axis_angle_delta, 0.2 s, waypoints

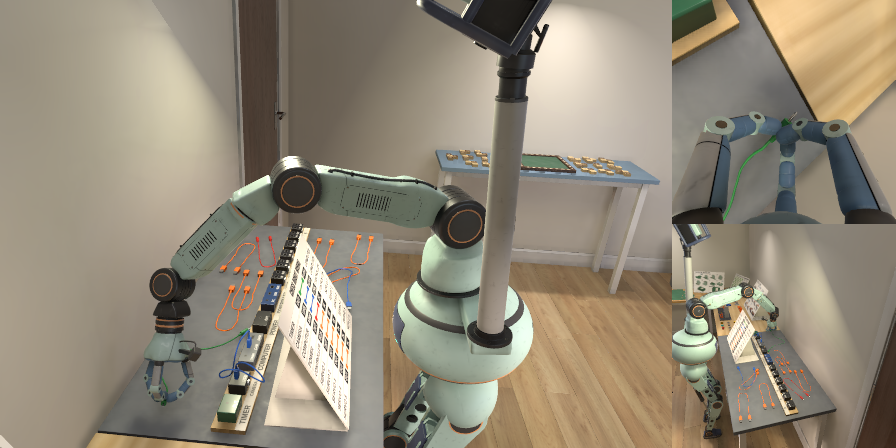R 598 279 41, -1 47 -88, 88 43 22, 1, tips 0 -12 134, -1 0 127, -8 10 134. Base. Camera 191 1072 843, 6 -91 -41, -100 -8 4

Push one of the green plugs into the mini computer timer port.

position: -0.1 0.1 -2.4; rotation: 0.99 -0.09 0.05 3.8; gripper: 0.0; thumb: 0.0 1.0 -0.7; index: -0.2 -0.2 -0.1; middle: 0.7 -1.4 -0.9
base: 0.0 0.0 0.0
